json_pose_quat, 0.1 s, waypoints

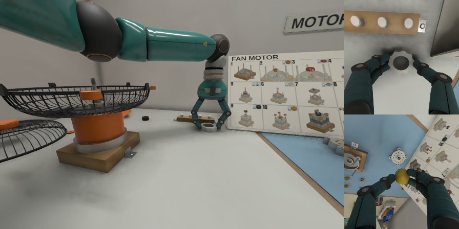R 486 -320 209, 31 -5 -95, 81 53 24, 23, tips 0 -21 146, 12 19 146, -12 20 146. L 586 -4 22, 1 0 -100, 0 -100 0, 47, tips 0 32 145, 12 -32 147, -12 -32 147. Base. Head 15 16. Camera 189 24 163, 93 25 -27, 26 -97 0
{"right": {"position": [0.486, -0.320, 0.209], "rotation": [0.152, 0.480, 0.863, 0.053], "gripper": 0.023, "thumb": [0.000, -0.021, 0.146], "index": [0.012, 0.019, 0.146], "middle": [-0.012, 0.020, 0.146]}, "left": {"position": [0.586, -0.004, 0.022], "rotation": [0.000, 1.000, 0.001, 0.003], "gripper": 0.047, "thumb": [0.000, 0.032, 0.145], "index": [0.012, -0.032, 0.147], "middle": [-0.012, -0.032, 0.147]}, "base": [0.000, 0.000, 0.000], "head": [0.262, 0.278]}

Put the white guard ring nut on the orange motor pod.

{"right": {"position": [0.486, -0.319, 0.209], "rotation": [0.150, 0.479, 0.863, 0.052], "gripper": 0.008, "thumb": [0.000, -0.005, 0.139], "index": [0.012, 0.009, 0.143], "middle": [-0.012, 0.005, 0.141]}, "left": {"position": [0.586, -0.004, 0.042], "rotation": [0.001, 1.000, 0.001, 0.004], "gripper": 0.032, "thumb": [0.000, 0.016, 0.141], "index": [0.012, -0.018, 0.144], "middle": [-0.012, -0.018, 0.144]}, "head": [0.258, 0.278]}
